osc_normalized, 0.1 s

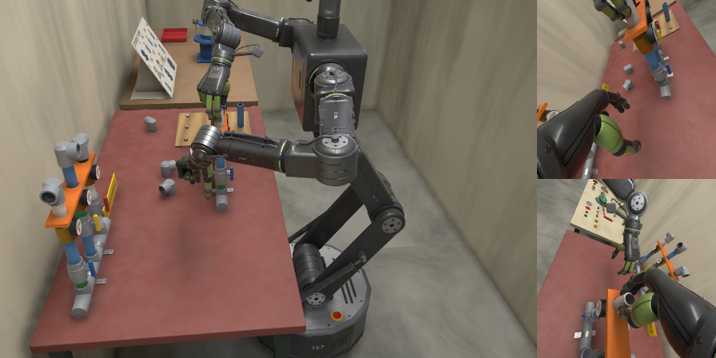R 343 113 1089, 0 4 -100, 43 90 4, 18, tips 15 32 123, 24 64 125, 6 64 125, -11 43 56, -22 42 51. L 398 302 972, -1 -1 -100, -44 90 -1, 64, tips 15 -7 124, 24 -86 125, 7 -86 125, -10 -40 66, -21 -39 60. Base. Camera 331 1327 1702, -9 -82 -57, -100 10 2

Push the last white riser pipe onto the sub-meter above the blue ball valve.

[-0.004, 0.002, -0.002, 0.000, 0.000, 0.000, 0.94, 0.002, -0.050, 0.022, 0.009, 0.024, 0.006, 0.002, 0.028, 0.012, 0.000, 0.000, 0.000, 0.000, 0.000, 0.000, 0.000, 0.000, 0.000, 0.000, 0.000, 0.000, -0.33, 0.000, 0.000, 0.000, 0.000, 0.000, 0.000, 0.000, 0.000, 0.000, 0.000, 0.000, 0.000, 0.000, 0.000, 0.000, 0.000, 0.000, 0.000]
